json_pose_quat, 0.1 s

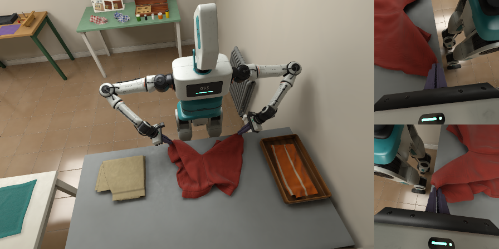R 253 -247 61, -6 47 -88, 100 2 -6, 4. L 252 244 61, -7 -47 -88, -100 2 7, 2. Base. Camera 886 -160 1143, -58 4 -82, 12 99 -4
{"right": {"position": [0.253, -0.247, 0.061], "rotation": [0.196, -0.683, -0.687, -0.150], "gripper": 0.004}, "left": {"position": [0.252, 0.244, 0.061], "rotation": [0.198, 0.686, -0.685, 0.146], "gripper": 0.002}, "base": [0.000, 0.000, 0.000]}

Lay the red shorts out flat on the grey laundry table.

{"right": {"position": [0.254, -0.247, 0.054], "gripper": 0.001}, "left": {"position": [0.254, 0.244, 0.054], "gripper": 0.000}}
